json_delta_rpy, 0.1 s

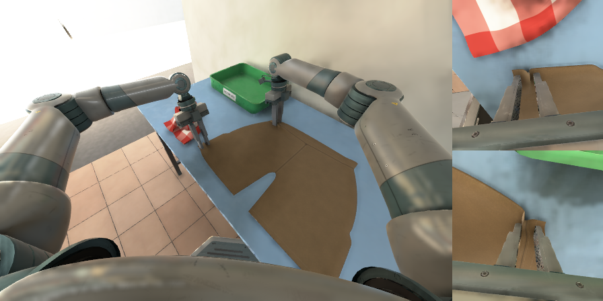R 734 -198 18, -18 -19 -97, 71 -70 0, 24. L 555 143 18, -30 -30 -91, 71 -70 0, 23. Base. Head 5 52. Camera 130 7 533, 61 5 -79, 9 -100 0

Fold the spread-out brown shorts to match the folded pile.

{"right": {"position": {"x": -0.9, "y": 1.2, "z": 0.1}, "rotation": {"roll": 0.1, "pitch": -0.2, "yaw": 0.0}, "grip": 0.14}, "left": {"position": {"x": 0.6, "y": -0.8, "z": 0.0}, "rotation": {"roll": 0.0, "pitch": -0.2, "yaw": 0.0}, "grip": 0.13}}
